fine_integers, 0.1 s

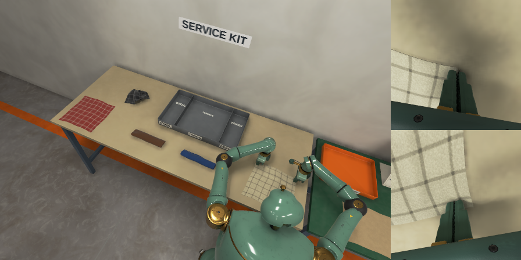R 604 -156 18, -3 -1 -100, 100 -8 -3, 1. L 630 93 18, -3 1 -100, 100 -7 -3, 2. Base. Camera -253 277 1287, 59 18 -78, 37 -93 7
60420,-15593,1772,-22956,-21201,416,86,62952,9311,1769,-22775,-21269,182,228,0,0,0

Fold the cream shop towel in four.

60344,-15568,2399,-22964,-21208,292,543,62875,9336,2495,-22787,-21279,66,0,1,-10,0
